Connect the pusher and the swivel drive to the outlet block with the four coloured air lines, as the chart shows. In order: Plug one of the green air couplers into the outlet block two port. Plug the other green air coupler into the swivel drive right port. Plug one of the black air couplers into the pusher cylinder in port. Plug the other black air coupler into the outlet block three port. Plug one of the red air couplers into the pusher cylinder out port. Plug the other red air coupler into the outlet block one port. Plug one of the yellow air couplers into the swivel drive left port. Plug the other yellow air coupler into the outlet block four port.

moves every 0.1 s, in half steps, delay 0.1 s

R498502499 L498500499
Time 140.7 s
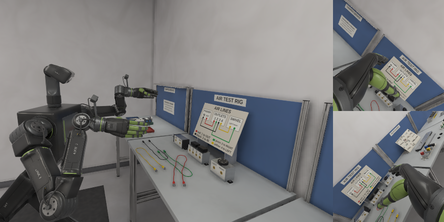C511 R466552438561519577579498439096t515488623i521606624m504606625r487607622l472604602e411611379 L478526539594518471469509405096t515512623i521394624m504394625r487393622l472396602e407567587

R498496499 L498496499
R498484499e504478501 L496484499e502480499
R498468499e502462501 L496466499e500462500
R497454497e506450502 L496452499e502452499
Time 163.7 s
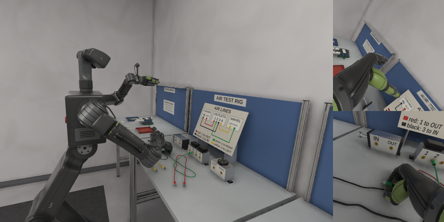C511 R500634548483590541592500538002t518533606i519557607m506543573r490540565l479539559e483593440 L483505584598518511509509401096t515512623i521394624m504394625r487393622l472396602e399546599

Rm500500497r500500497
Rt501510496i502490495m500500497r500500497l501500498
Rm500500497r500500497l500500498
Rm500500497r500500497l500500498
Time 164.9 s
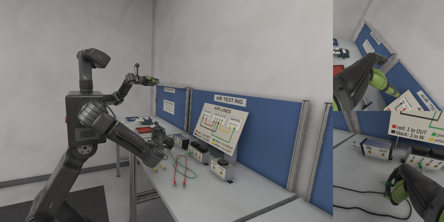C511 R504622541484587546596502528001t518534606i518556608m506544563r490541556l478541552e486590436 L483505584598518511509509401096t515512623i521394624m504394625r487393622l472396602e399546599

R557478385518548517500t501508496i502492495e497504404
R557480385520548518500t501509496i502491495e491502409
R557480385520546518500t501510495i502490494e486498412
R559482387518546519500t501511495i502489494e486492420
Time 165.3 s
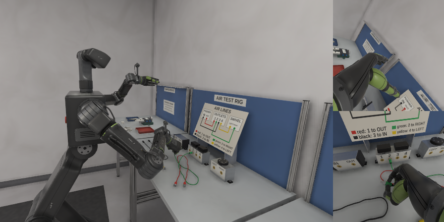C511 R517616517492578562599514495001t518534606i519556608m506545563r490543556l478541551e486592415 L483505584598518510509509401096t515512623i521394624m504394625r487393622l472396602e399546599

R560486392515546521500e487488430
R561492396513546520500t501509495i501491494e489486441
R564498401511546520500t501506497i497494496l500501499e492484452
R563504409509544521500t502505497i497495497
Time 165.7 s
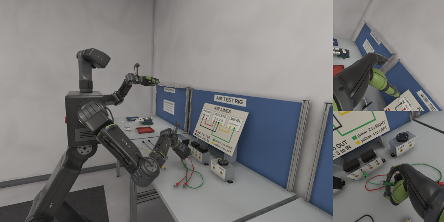C511 R531613495504570571589530465001t517534607i521556609m506545563r490543556l478541551e482590399 L483505584598518511509509401096t515512623i521394624m504394625r487393622l472396602e399546599

R563510417505540522500
R563514426502538523500t501505498
R564520432500536523500
R562524440498534522500
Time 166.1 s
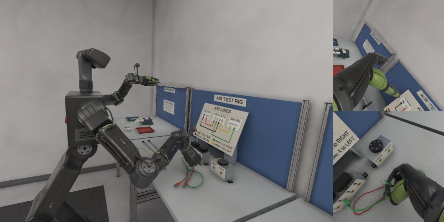C511 R546615478513569571568546443002t518534606i519556609m506545563r490543556l478542551e482587394 L483505584598518511509509401096t515512623i521394624m504394625r487393622l472396602e399546599

R562526444498534524500
R562528446498532524500
R561528448496532524500t500506497e528480534
R552526454497528520500
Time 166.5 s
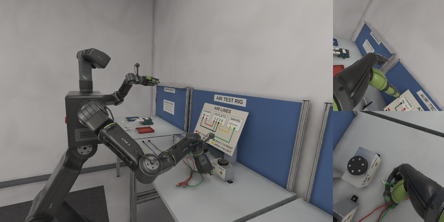C511 R560621466517573566543555429002t518534606i519556609m506545563r490543556l478542551e485586398 L483505584598518511509509401096t515512623i521394624m504394625r487393622l472396602e399546599

R536518466498520514500t500507497i500493496
R520512478498512508500t500506497i500494496
Rt500505498i501495497
hold
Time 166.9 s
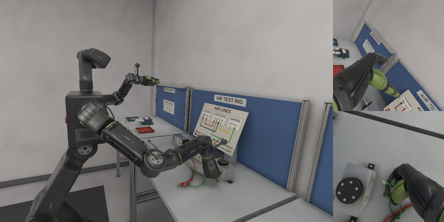C511 R567625460518576563528557423002t518534606i518556609m506545563r490543556l478542551e489583404 L483505584598518511509509401096t515512623i521394624m504394625r487393622l472396602e399546599

R498500499
hold
hold
hold
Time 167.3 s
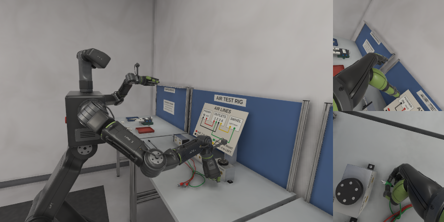C511 R567625460518576563528557423002t518534606i519556609m506545563r490543556l478542551e489583404 L483505584598518511509509401096t515512623i521394624m504394625r487393622l472396602e399546599

hold
hold
hold
hold
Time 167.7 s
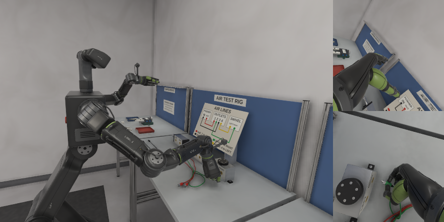C511 R567625460518576563528557423002t518534606i519556609m506545563r490543556l478542551e489583404 L483505584598518511509509401096t515512623i521394624m504394625r487393622l472396602e399546599

R487494494
R476488489
R466482489494500498500
R463478492489498495500
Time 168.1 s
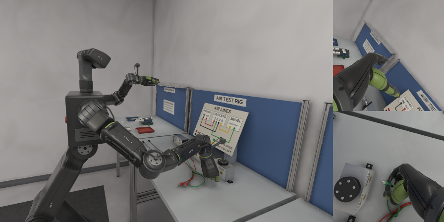C511 R564623459518576562528557422002t518534606i519556609m506545563r490543556l478542551e488583401 L483505584598518511509509401096t515512623i521394624m504394625r487393622l472396602e399546599

R475488508480496490500i501494496
R492498523473494486500t500507497i501493496
R504504532467494483500t500508496i501492495
R506506533465494483500t500505498i501495497
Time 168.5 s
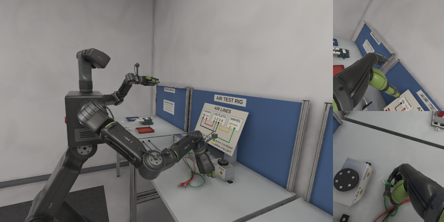C511 R561621460524584550534540415002t518534606i518556609m506545563r490543556l478542551e488583401 L483505584598518511509509401096t515512623i521394624m504394625r487393622l472396602e399546599

R506508533467494483500
R504510532467496483500
R503516528469496484500
R504522526473496485500e509498546
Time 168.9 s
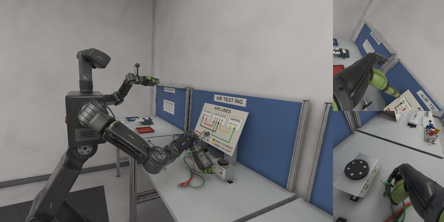C511 R563623467534590529541514410002t518534606i519556609m506545563r490543556l478542551e491584412 L483505584598518511509509401096t515512623i521394624m504394625r487393622l472396602e399546599

R502534517480496489500
R500540508489498493500
R498542501
R499536498
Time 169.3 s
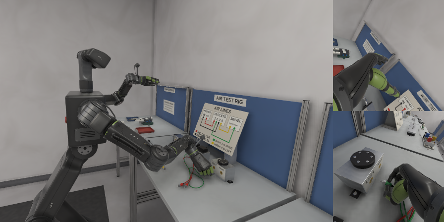C511 R563630470539590519543500410002t518534606i519556609m506545563r490543556l478542551e491585419 L483505584598518511509509401096t515512623i521394624m504394625r487393622l472396602e399546599

R499528498
R499518498500500500500
R497514497i501494497
Rt500506497i501493496
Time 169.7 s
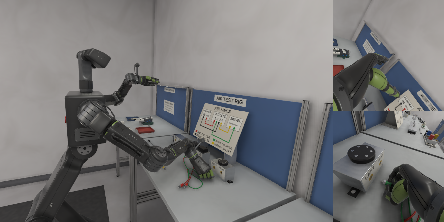C511 R564634470540590519543500410002t518534606i519556608m506545563r490543556l478542551e490587420 L483505584598518511509509401096t515512623i521394624m504394625r487393622l472396602e399546599

R497512497t500507497i501492496
Rt500508497i502491496
Rt500508497
Rt500504499i501496498
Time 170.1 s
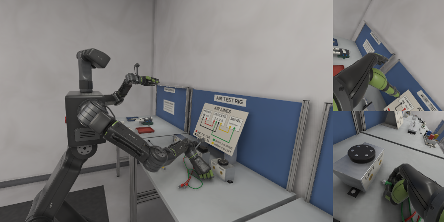C511 R564634470540590519543500410001t519534606i519556608m506545563r490543556l478542551e490587420 L483505584598518511509509401096t515512623i521394624m504394625r487393622l472396602e399546599

Rt500499500i499500500
Rt500497501i499502500
Rt500495501i499505500
Rt499493501i499508500m500499504r500499502l500499501
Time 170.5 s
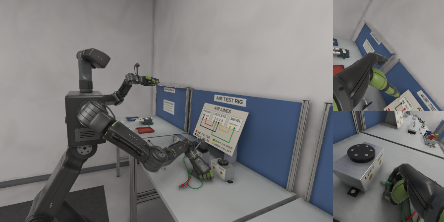C511 R564634470540590519543500410004t519532606i519558608m506545563r490543556l478542551e490587420 L483505584598518511509509401096t515512623i521394624m504394625r487393622l472396602e399546599

Rt498494500i498509500m500499506r500498506l501497503
Rt497494501i498509501r500499504l501498506
Rm500500506r500497505l500499503
Rt498499501i499502501m500500507r500499506l500499506
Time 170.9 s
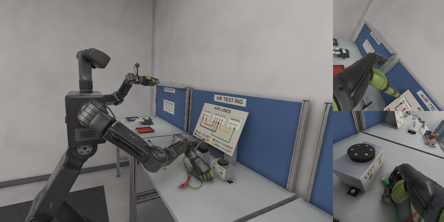C511 R564634470540590519543500410013t518527606i517566607m506544568r490541560l479540555e490587420 L483505584598518511509509401096t515512623i521394624m504394625r487393622l472396602e399546599

Rt499504499i500496499m500500504r500499504l501499503
Rt500508498i502491497m500500499r500501499l501500500
Rt500510497i502489496r500500497
Rt500508498m500500497r500500497
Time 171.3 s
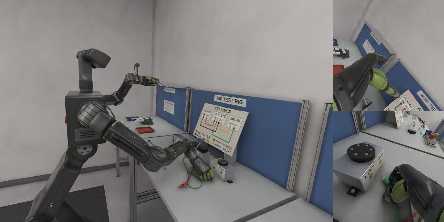C511 R564634470540590519543500410006t518531604i518561605m506544572r490540563l479539557e490587420 L483505584598518511509509401096t515512623i521394624m504394625r487393622l472396602e399546599

Rt499496502i499505503m500500502r500500502l500500502
Rt499493504i498509505r500500502l500500502
Rt498491504i498508503
Rt499493503i499505502m500500502r500500502l500500502
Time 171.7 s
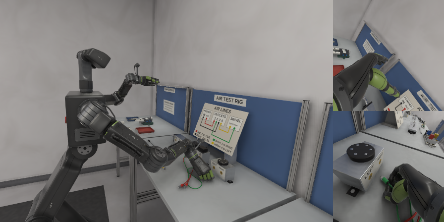C511 R564634470540590519543500410006t518532605i518562607m507544573r490540564l479540558e490587420 L483505584598518511509509401096t515512623i521394624m504394625r487393622l472396602e399546599

Rt498494503i499504502
Rt498495502
hold
hold
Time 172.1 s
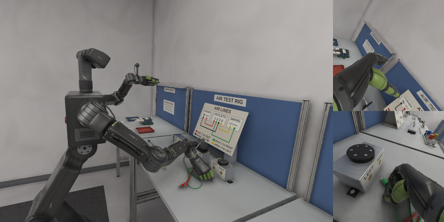C511 R564634470540590519543500410011t518528606i517565608m507544574r490540566l478540559e490587420 L483505584598518511509509401096t515512623i521394624m504394625r487393622l472396602e399546599

R498504499t498490502i499508501
R498498499i499509501
R498490499t498490501i499509500
R498480499i500503500
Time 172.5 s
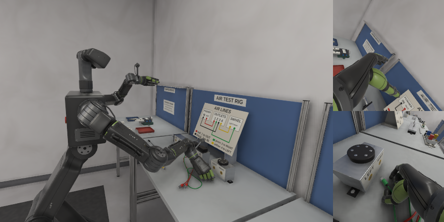C511 R564634470539590519543500410023t516520608i517572609m507544574r490540566l478540559e490587420 L483505584598518511509509401096t515512623i521394624m504394625r487393622l472396602e399546599

R496468501500508500500t500502499i500498499
R494466500500516500500t501506499i500496499
R489472503500526500500
R489480503500532500500i500498500
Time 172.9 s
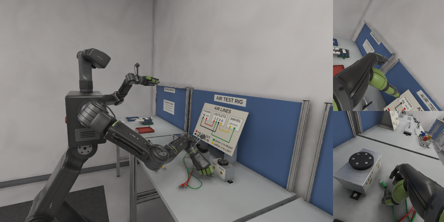C511 R563627470541590516536500407021t516521607i517571608m507544574r490540566l478540559e491585421 L483505584598518511509509401096t515512623i521394624m504394625r487393622l472396602e399546599

R489488503500532500500
R489492501498528499500e506486539
R492494500500520500500
R494496498500514500500
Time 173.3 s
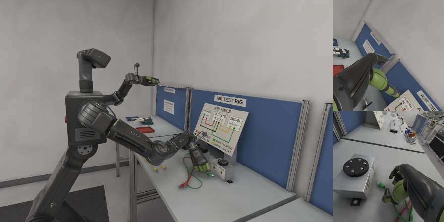C511 R561624470543590506515500401018t517524607i517570608m507544574r490540566l478540559e492584429 L483505584598518511509509401096t515512623i521394624m504394625r487393622l472396602e399546599

hold
hold
hold
R502504499500504500500t501503500i501496500
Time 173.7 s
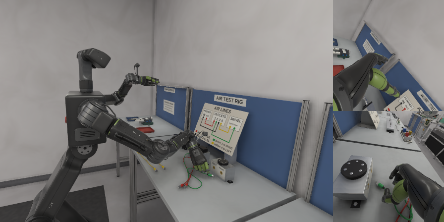C511 R560624470543590504510500401018t517524607i517570608m507544574r490540566l478540559e492583432 L483505584598518511509509401096t515512623i521394624m504394625r487393622l472396602e399546599

R506508500501508498500
R512516503501516498500
R516522502500522500500t500499500i500499500
R518526503500524500500t500501499i500497499m500500499r500500499l500500499
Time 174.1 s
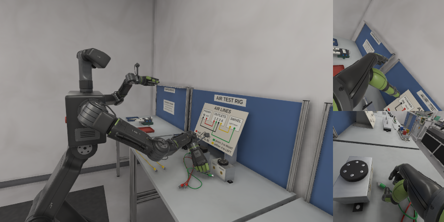C511 R562626471544590500502500400014t517526607i518566608m507544574r490540566l478540559e492582436 L483505584598518511509509401096t515512623i521394624m504394625r487393622l472396602e399546599

R518528501501522498500t500502500i499500500m499500500r500500501l500499500
R513528499t500502499i500497499r499500500
R505526495500504500500t500501500i500501500m500500501r500500501
R502520494
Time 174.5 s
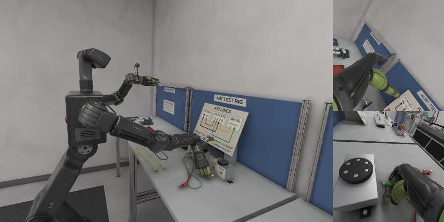C511 R566632471544590495490500401012t517528606i518565607m506544574r490540566l478539559e491578449 L483506584598518511509509401096t515512623i521394624m504394625r487393622l472396602e399546599

R499514496
R499508498
hold
hold
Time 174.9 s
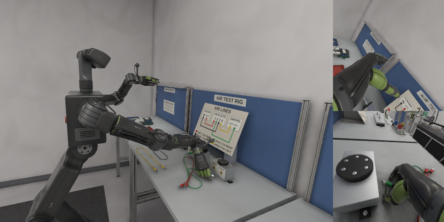C511 R566634471544590495489500401012t517528606i518566607m506544574r490540566l478539559e490577452 L483505584598518511509509401096t515512623i521394624m504394625r487393622l472396602e399546599

Rt500499501
Rt500504501i500496501
hold
Ri500495501
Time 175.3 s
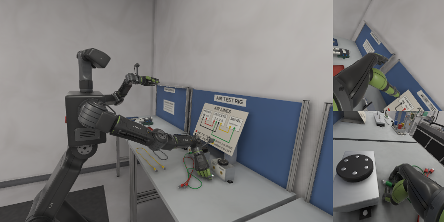C511 R567634471544590495489500401009t518530606i518564608m506544574r490540566l478539559e490577452 L483505584598518511509509401096t515512623i521394624m504394625r487393622l472396602e399546599

Rt500503500i501495500
Ri501495500
Ri501495500
Ri500499500
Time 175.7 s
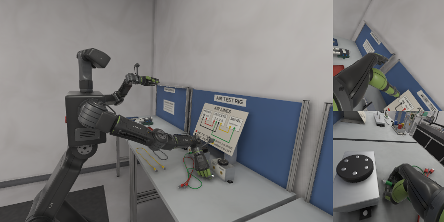C511 R567634471544590495489500401003t518533606i519559608m506544574r490540566l478539559e490577452 L483505584598518511509509401096t515512623i521394624m504394625r487393622l472396602e399546599

Rt500502499i501496498m500500499r500500499l501501499
Rt500507497i501492496m500500497r500500497l501501498
Rt501510495i502489494l501501497
Rm500500497r500500497
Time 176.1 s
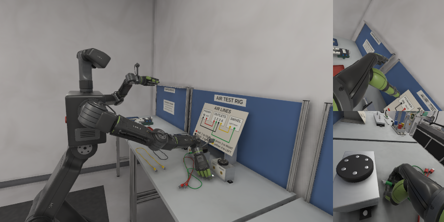C511 R567634471544590495489500401002t518534606i519557607m506544573r490540565l479539558e490577452 L483505584598518511509509401096t515512623i521394624m504394625r487393622l472396602e399546599

Rm500500497r500500497l500500498
Ri501491495m500500497r500500497l500500498
Rt500509496m500500497r500500497l500500498
Rm500500497r500500497l500501498
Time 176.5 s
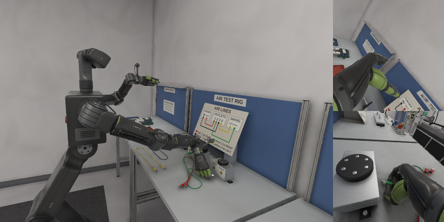C511 R567634471544590495489500401001t518535605i520557607m506544569r490540561l479540555e490577452 L483505584598518511509509401096t515512623i521394624m504394625r487393622l472396602e399546599

R497500495
R497490497m500500497r500501497l500501498
R499476498t501507497i501492496m500500497l500501498
R495456495503496495500t501504499i500495498
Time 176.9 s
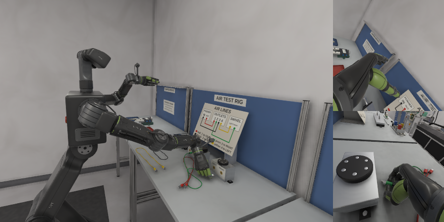C511 R566633471543590495489500401001t517535605i519557607m506544566r490541558l478541553e490577451 L483505584598518511509509401096t515512623i521394624m504394625r487393622l472396602e399546599

R489442489504492493500t501503499m500501498r499501499l500501498
R479448478505488489500t501504498
R472460472508484484500t500506497i501494496r499501499
R466470466510480480500i501493496r500502499e493526395
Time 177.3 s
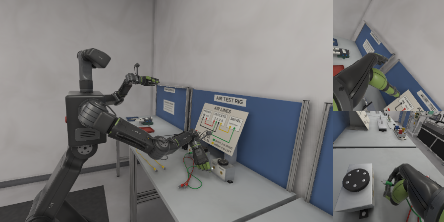C511 R564622469550587501496504400002t518534606i518557608m506545563r490542557l478542551e492581437 L483505584598518510509509401096t515512623i521394624m504394625r487393622l472396602e398546599

R464472464512478478500t501508496i502492495e489518392
R462474457514470477500t501509496i502491495e479512376
R467482452517462482500t501510495i502490494
R499506465514460502500
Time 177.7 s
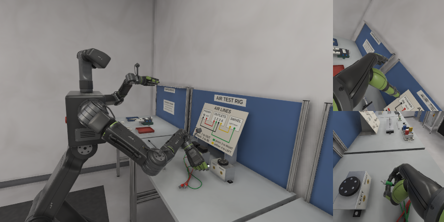C511 R557615461561577520517512402001t517534606i519557608m506545563r490543556l478542551e489586413 L483505584598518510509509401096t515512623i521394624m504394625r487393622l472396602e399546599

R533532484510464523500
R551544501505472535500t502508496i502491495
R554542508501480533500t502509496
R539532508500486525500
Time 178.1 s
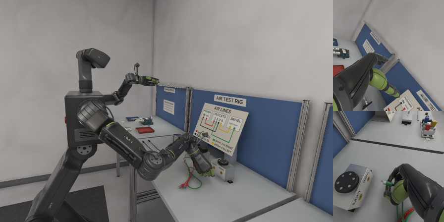C511 R563622459541583538536523410001t518535606i519557608m506545563r490543556l478542551e487584401 L483505583598518511509509401096t515512623i521394624m504394625r487393622l472396602e399546599

R522520504498492516500
R508508500
R500502500499498502500t501508497i501492496
Rt500505498i500495497m500500499
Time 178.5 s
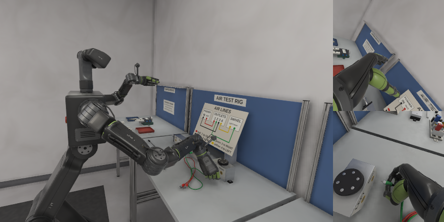C511 R567626460530587538539526411001t518535606i519557608m506545563r490543556l478542551e490582407 L483505584598518511509509401096t515512623i521394624m504394625r487393622l472396602e399546599

Rt500504498i500496498
hold
R502502501501500498500i501495498
R507502504m500500501
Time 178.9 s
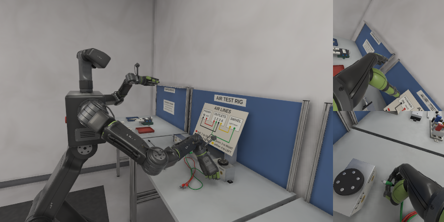C511 R567626460530587538539526412002t518534606i518557608m506545562r490543556l478542551e490582407 L483505584598518511509509401096t515512623i521394624m504394625r487393622l472396602e399546599

R513504507501498496500
R518504511
R520502510
R518500509501500498500
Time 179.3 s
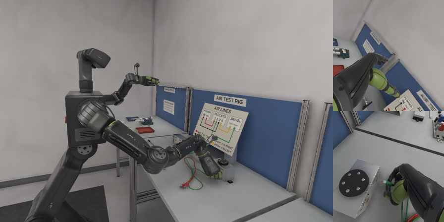C511 R571626462531587539541525412002t518534606i519557608m506545563r490543556l478542551e491582409 L483505584598518511509509401096t515512623i521394624m504394625r487393622l472396602e399546599

R513500506
R509500505
R505500503
R504500501i501494497
